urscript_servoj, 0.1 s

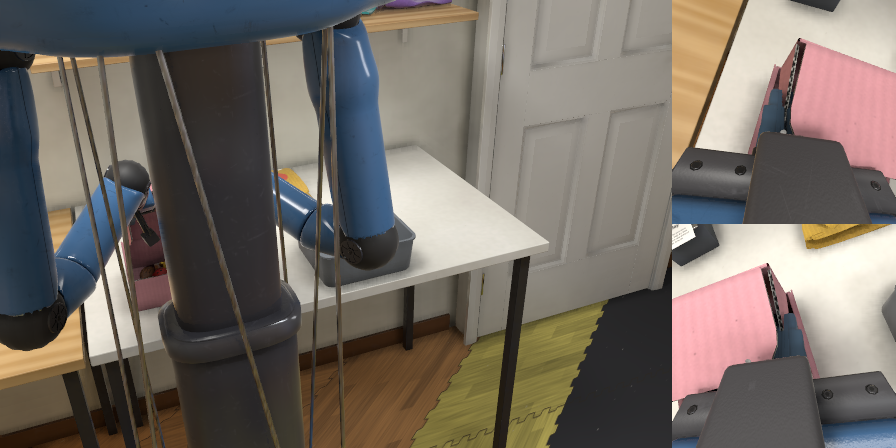R joints -32 -18 124 -30 -68 44, 450 -109 958, 74 -8 -66, -16 -99 -5, 2. L joints -33 -16 123 -28 -68 42, 454 89 956, 74 5 -67, 11 -99 5, 6. Torso joints 746. Base. Camera -826 118 1584, 82 -31 -48, -37 -93 -3
servoj([-0.5518, -0.3100, 2.1668, -0.5209, -1.1850, 0.7610]) # right
rq_move(248) # right
servoj([-0.5776, -0.2793, 2.1412, -0.4952, -1.1873, 0.7369]) # left
rq_move(238) # left
set_torso([0.746])
set_base([0.000, 0.000, 0.0000])

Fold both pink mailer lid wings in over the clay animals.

servoj([-0.6222, -0.3882, 2.1168, -0.6844, -1.0347, 0.9484]) # right
rq_move(244) # right
servoj([-0.6492, -0.3593, 2.0958, -0.6655, -1.0290, 0.9238]) # left
rq_move(245) # left
